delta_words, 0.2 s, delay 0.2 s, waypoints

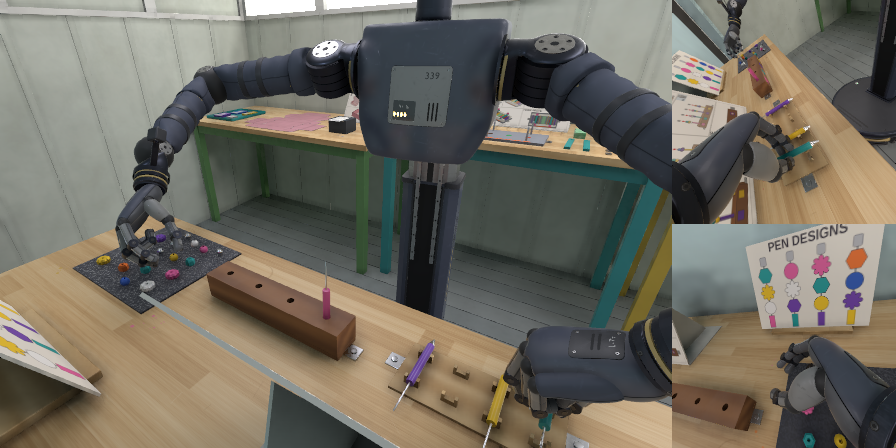R -315 327 547, 61 67 -42, -63 10 -77, 32, tips 15 23 124, 24 70 125, 6 70 125, -10 40 66, -21 39 60. L 223 355 260, 7 99 11, 83 1 -56, 6, tips 15 -36 124, 24 -56 126, 6 -57 125, -9 -40 59, -21 -40 54. Base. Camera 407, -1 46 89, 100 3 0

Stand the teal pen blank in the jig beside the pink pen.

R away 2 close 1t500500500i500500499r500500500l500500500 L left 46 up 37 away 45 tipnear 12 ccw 1 tipleft 10 close 6t501489496i499507497m500506497r500499498l500500499 B500500500
